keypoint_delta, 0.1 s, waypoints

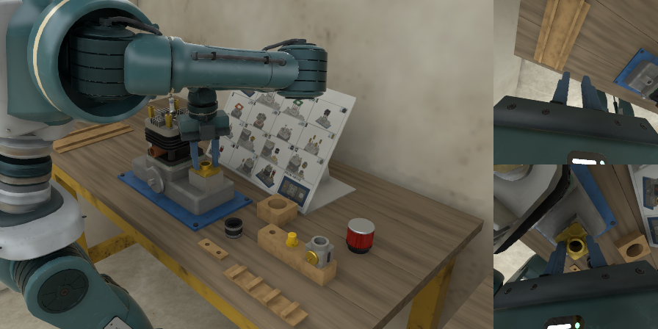R -99 498 962, 0 100 0, 95 0 31, 36. L -483 357 1319, 1 100 0, 83 -1 -56, 22. Base. Camera 619, 0 46 89, 100 0 0

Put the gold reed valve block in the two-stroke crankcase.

R499492500496500499504500501 L500500500
